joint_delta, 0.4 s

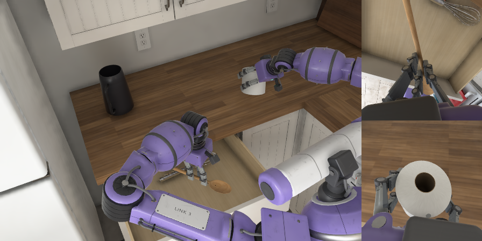R joints 135 76 -95 84 -98 48 -129, 847 -227 265, 69 11 -71, -3 -98 -18, 97. L joints 139 85 -95 118 -74 82 -85, 532 187 183, 1 0 -100, 58 -82 1, 10. Torso joints 291. Camera -210 475 1119, 73 -24 -64, -39 -92 -10

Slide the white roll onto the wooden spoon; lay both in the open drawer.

R516464528459625607508498 L508484537486524535348490
